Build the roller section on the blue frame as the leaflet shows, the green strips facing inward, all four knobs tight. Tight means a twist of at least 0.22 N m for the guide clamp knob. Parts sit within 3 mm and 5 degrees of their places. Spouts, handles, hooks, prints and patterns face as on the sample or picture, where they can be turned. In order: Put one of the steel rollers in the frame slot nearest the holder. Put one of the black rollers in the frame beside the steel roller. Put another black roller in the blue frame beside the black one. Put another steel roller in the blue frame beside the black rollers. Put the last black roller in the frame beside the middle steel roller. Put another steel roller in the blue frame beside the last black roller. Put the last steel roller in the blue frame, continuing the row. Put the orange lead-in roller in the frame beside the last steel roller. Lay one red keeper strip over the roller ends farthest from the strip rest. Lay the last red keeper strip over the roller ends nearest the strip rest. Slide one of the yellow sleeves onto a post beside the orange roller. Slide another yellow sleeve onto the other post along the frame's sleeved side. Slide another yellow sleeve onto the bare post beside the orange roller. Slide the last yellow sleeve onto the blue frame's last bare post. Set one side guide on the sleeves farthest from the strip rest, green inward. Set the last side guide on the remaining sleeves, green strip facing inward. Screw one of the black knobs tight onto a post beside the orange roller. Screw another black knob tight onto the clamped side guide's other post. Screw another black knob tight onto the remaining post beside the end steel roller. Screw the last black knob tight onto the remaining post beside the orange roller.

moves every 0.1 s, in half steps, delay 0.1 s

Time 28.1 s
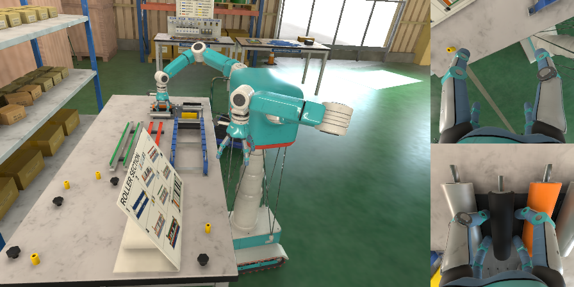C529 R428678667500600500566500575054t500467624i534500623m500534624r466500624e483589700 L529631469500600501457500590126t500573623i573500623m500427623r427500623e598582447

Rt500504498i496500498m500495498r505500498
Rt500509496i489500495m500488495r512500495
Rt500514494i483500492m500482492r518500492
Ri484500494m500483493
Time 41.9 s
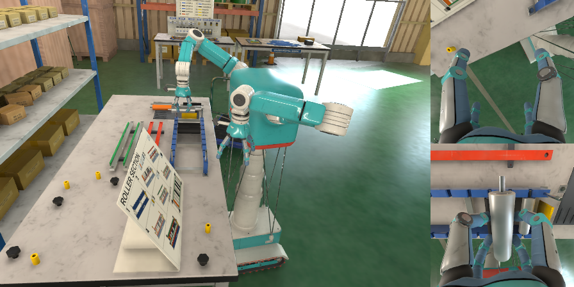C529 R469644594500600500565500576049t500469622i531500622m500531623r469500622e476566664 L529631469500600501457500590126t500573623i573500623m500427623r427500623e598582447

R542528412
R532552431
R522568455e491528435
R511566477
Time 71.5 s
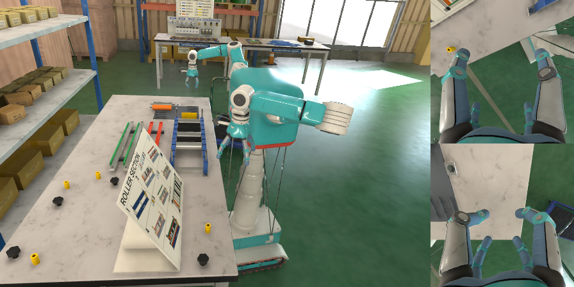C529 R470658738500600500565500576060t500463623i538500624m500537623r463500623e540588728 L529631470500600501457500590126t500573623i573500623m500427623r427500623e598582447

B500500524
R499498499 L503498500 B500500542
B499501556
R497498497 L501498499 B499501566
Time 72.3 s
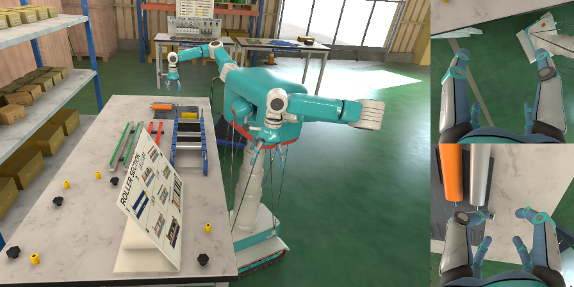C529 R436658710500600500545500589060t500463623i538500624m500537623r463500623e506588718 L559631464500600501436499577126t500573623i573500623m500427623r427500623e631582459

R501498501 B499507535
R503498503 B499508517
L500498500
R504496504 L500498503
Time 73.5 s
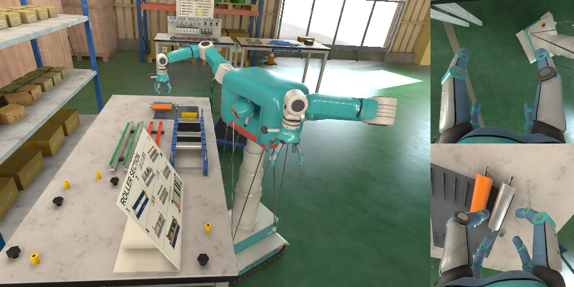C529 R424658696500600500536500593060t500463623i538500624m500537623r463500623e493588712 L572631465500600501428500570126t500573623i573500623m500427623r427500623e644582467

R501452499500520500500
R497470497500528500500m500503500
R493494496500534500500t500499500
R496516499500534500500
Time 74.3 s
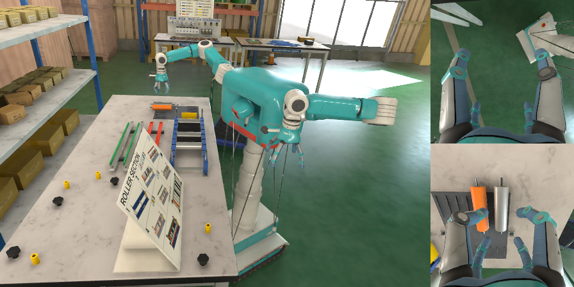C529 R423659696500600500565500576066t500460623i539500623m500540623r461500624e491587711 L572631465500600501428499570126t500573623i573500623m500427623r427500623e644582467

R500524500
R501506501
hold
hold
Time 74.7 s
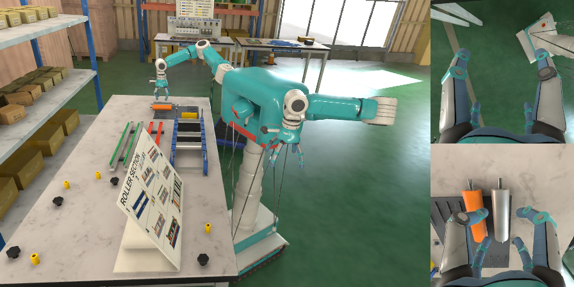C529 R423666695500600500566500575066t500460623i539500623m500540623r461500624e489587710 L572631465500600501428500570126t500573623i573500623m500427623r427500623e644582467

R501514499
R501530496500498500500
R501538496
R501536499
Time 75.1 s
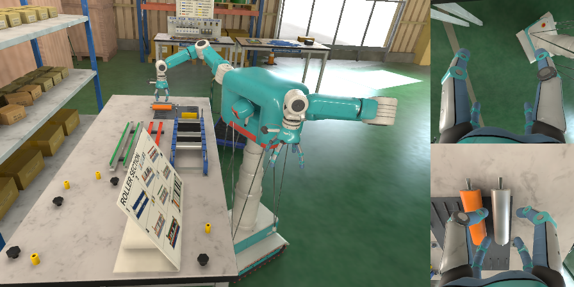C529 R423669695500600500566500575066t500460623i539500623m500540623r461500624e488587709 L572631465500600501428499570126t500573623i573500623m500427623r427500623e644582467

R503532500
R501528501
R500516500
hold
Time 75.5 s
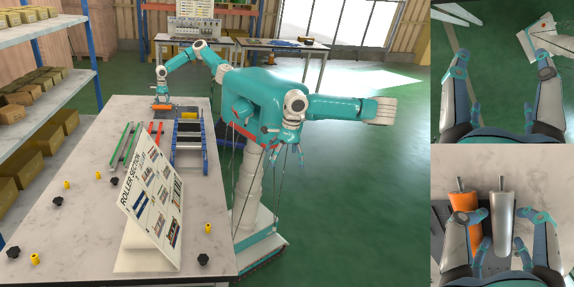C529 R423677695500600500566500575066t500460623i539500623m500540623r461500624e484587707 L572631465500600501428499570126t500573623i573500623m500427623r427500623e644582467

hold
Rt500505500i495500500m500496501r505500500
Rt500512500i488500500m500488501r513500500
Rt500513500i487500500m500488500
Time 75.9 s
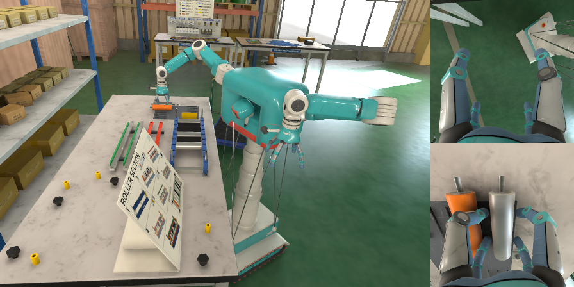C529 R423678695500600500566500575063t500463624i537500624m500539623r463500624e484587707 L572631465500600501428500570126t500573623i573500623m500427623r427500623e644582467

Ri489500500m500487500r508500500
Rt500504498i494500498m500495498r506500498
Rt500509496i487500495m500488495r513500495
Rt500513494i481500492m500482492r519500492
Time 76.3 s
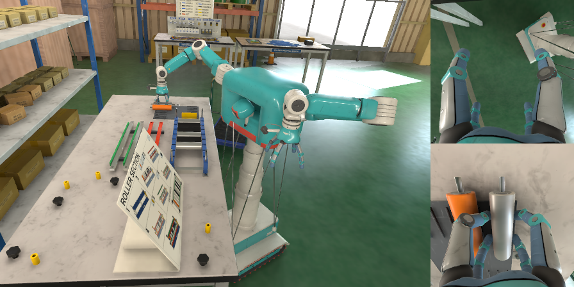C529 R423678695500600500566500575051t500468624i532500624m500533624r468500624e484587707 L572631465500600501428500570126t500573623i573500623m500427623r427500623e644582467

Ri482500493m500483493r518500493
Rm500484494
hold
hold
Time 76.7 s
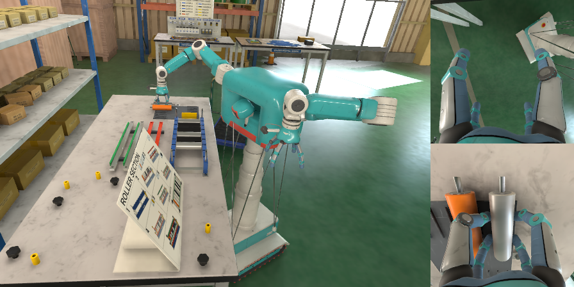C529 R423678695500600500566500575049t500469623i531500623m500532623r469500623e484587707 L572631465500600501428500570126t500573623i573500623m500427623r427500623e644582467

R500468500
R500438500
R503412500
R503396497
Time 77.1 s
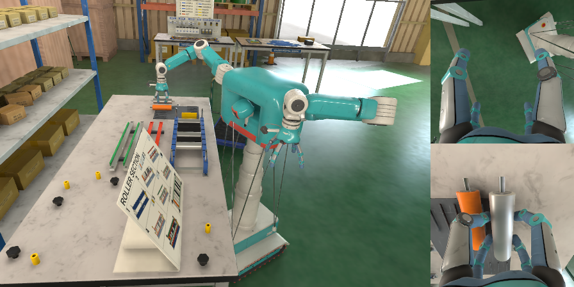C529 R423670695500600500566500575049t500469623i531500623m500532623r469500623e487587709 L572631465500600501428500570126t500573623i573500623m500427623r427500623e644582467

R506390486e527502513
R511398472e521504510
R521424442e511502506
R529450416
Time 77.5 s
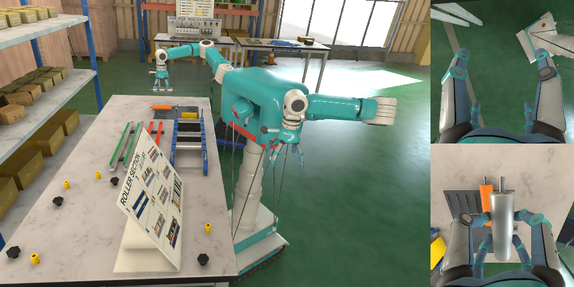C529 R425648690499600500566500575049t500469623i531500623m500532623r469500623e493587712 L572631465500600501428500570126t500573623i573500623m500427623r427500623e644582467

R533474404
R538490399
R538498397
R536498395
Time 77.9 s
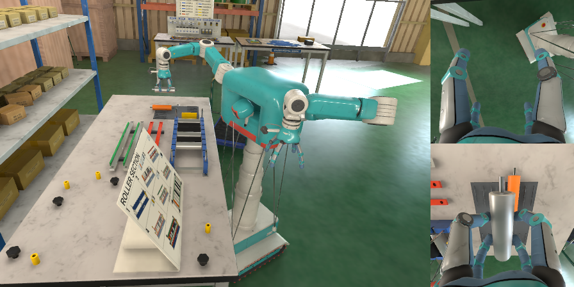C529 R432644670499600501566500575049t500469623i531500623m500532623r469500623e492586711 L572631465500600500428500570126t500573623i573500623m500427623r427500623e644582467

R535496397499500499500
R536496398
R538498397
R538498397
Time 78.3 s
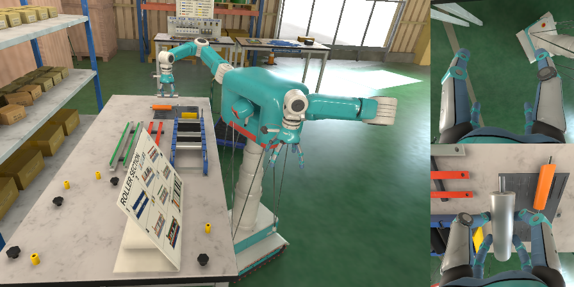C529 R440644648500600501566500575049t500469623i531500623m500532623r469500623e484584706 L572631465500600500428500570126t500573623i573500623m500427623r427500623e644582467

R538496397
R536496398
R536496398e437480430
R538496397
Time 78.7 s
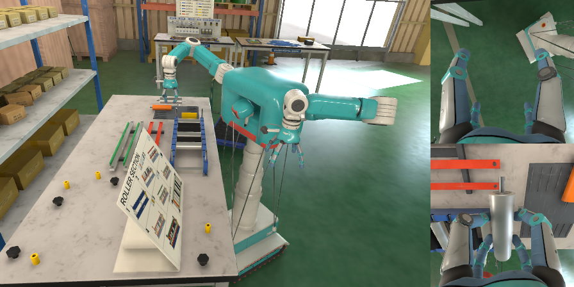C529 R448644626500600501566500575049t500469623i531500623m500532623r469500623e471582696 L572631465500600500428500570126t500573623i573500623m500427623r427500623e644582467

R539494398
R539498398
R536496398
R536496398t500511496i483499493m500484495r517499493e460484396
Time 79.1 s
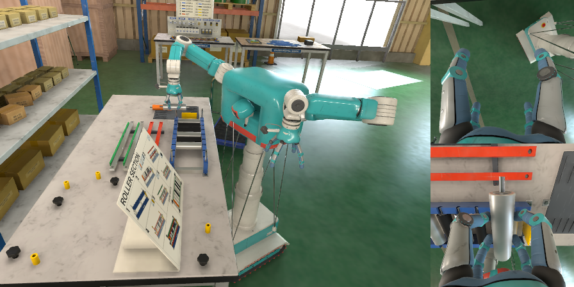C529 R456644604500600501566500575049t500469623i531500623m500532623r469500623e458577677 L572631465500600500428500570126t500573623i573500623m500427623r427500623e644582467

R538496399i482499493r517499493e470484391
R538496399i483499493r517499493e477488390
R539496398499498499500i483499494r517499494e485492390
R539496398i483499494r517499494e494494390
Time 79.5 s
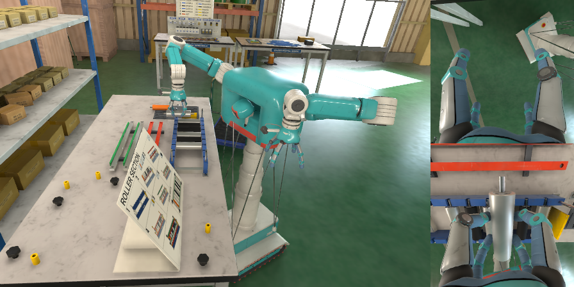C529 R463644582500600501566500576049t500469623i531500623m500532623r469500623e451574653 L572631465500600500428500570126t500573623i573500623m500427623r427500623e644582467

R536496398i483499494r517499494e502498390
R536496398i483498494r517498494e508502392
R538496399i483498494r517498494e515504397
R538498399i483498494r517498494e524506397
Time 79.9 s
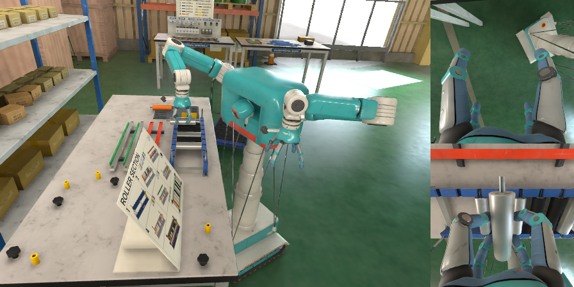C529 R471644559500600501565499576049t500469623i531500623m500532623r469500623e451574630 L572631465500600500428500570126t500573623i573500623m500427623r427500623e644582467

R536512404i483498494r517498494
R533528409i483498494r517498494
R527552428i483498494r517498494
R518568450i483498494r517498494
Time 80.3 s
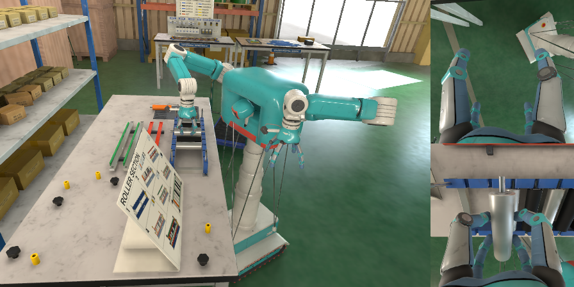C529 R478649539500600501565499576049t500469623i531500623m500532623r469500623e457577608 L572631465500600501428500570126t500573623i573500623m500427623r427500623e644582467

R510566476i483498494r517498494
R504550493i483498494r517498494
R501524501i483498494m501485495r517498494
Ri483498494m501485495r517498494
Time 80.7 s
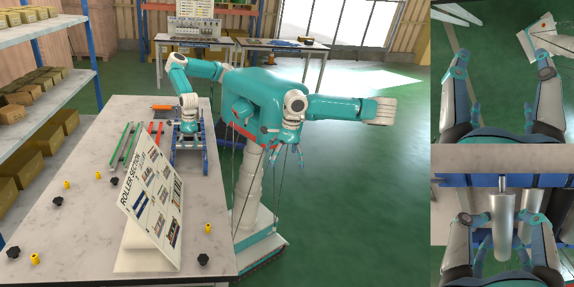C529 R480662534500600500565499576049t500469623i531500623m500532623r469500623e459586599 L572631465500600501428500570126t500573623i573500623m500427623r427500623e644582467

R501496501i483498494m501485495r517498494
Ri483498494m501484495r517498494
R501498501i483498494m501484495r517498494
R500506500i483498494m501485495r517498494
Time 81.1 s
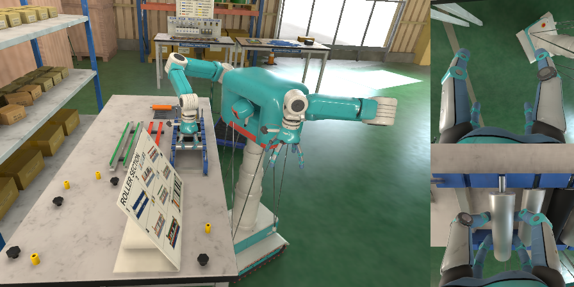C529 R480663534500600500565500576049t500469623i531500623m500532623r469500623e458586599 L572631465500600501428500570126t500573623i573500623m500427623r427500623e644582467

R500516500500502500500i483498494m501485495r517498494
R500522500i483498494m501485495r517498494
R500524500i483498494m501485495r517498494
R501522501i483498494m501485495r517498494
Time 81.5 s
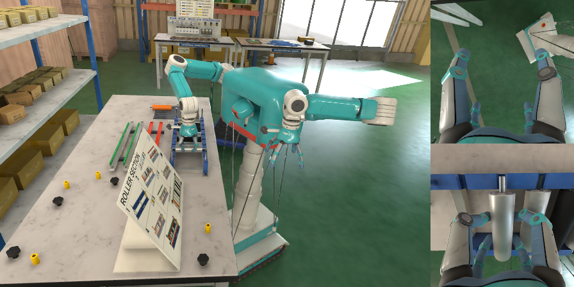C529 R480666534500600500566500575049t500469623i531500623m500532623r469500623e458588599 L572631465500600501428500570126t500573623i573500623m500427623r427500623e644582467

R501518501i483498494m501485495r517498494
R501510501i483498494m501485495r517498494
Ri483497493m501485495r517497494
Ri483497494m501484495r517497494
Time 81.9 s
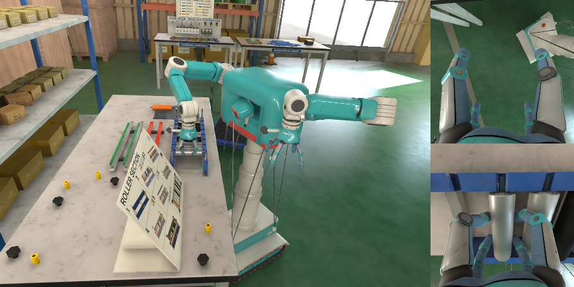C529 R480670534500600500566500575049t500469622i531500623m500532623r469500623e458591598 L572631465500600501428500570126t500573623i573500623m500427623r427500623e644582467

Ri483497494m501484495r517497494
Rt500509498i487498496m501488497r513498496
Rt500503499i495499499m500496499r504499499
Rt500499500i501500500m500501500r499500500
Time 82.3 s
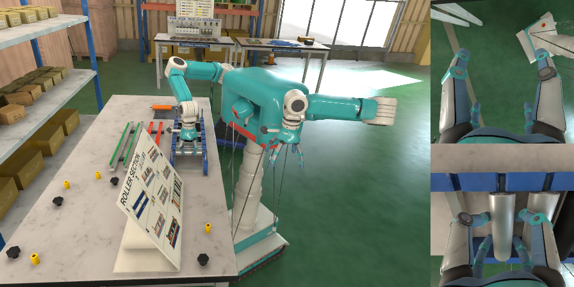C529 R480670534500600500566500575050t500469623i531500622m500532623r469500623e458591598 L572631465500600501428500570126t500573623i573500623m500427623r427500623e644582467

Rt500498500i502500500m500502500r498500500
Rt500497500i503500500m500503500r497500500
Rt500497500i503500500m500503500
Rr498500500
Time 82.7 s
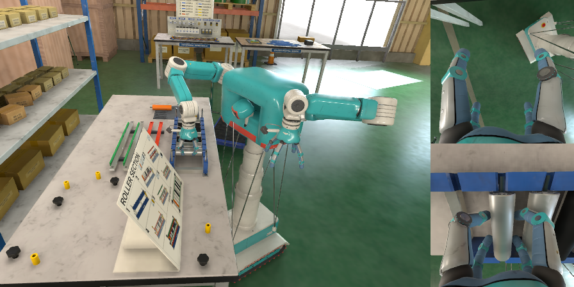C529 R480671534500600500566500575056t500466623i534500623m500535623r466500623e458591598 L572631465500600501428500570126t500573623i573500623m500427623r427500623e644582467

hold
Rt500499500r498500500
hold
hold
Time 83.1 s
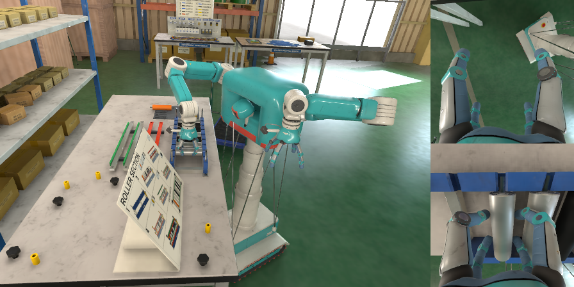C529 R480671534500600500566500575059t500464623i536500623m500536623r464500623e458591598 L572631465500600501428500570126t500573623i573500623m500427623r427500623e644582467

hold
R500470500
R500440503
R497416511i501500500
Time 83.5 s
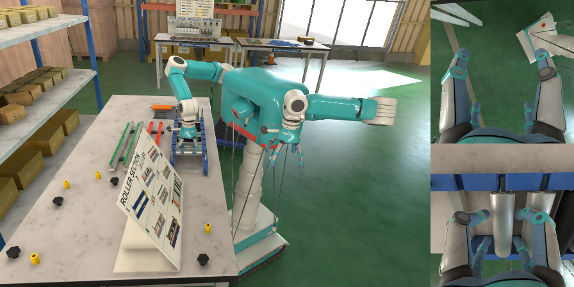C529 R480667534500600500566500575059t500464623i536500623m500536623r464500623e458590598 L572631465500600501428500570126t500573623i573500623m500427623r427500623e644582467

R493408524t500497500i504500500m500503500r497500500
R482426552
R471452581m500503500e474460584
R462478598
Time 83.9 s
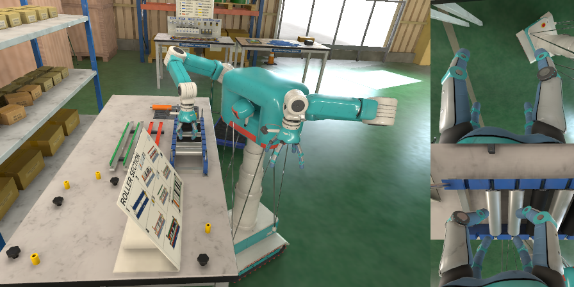C529 R477651542500600500566500575064t500461623i539500623m500538623r462500623e456580606 L572631465500600501428499570126t500573623i573500623m500427623r427500623e644582467

R462492601
R464498602
R462498601
R462498601
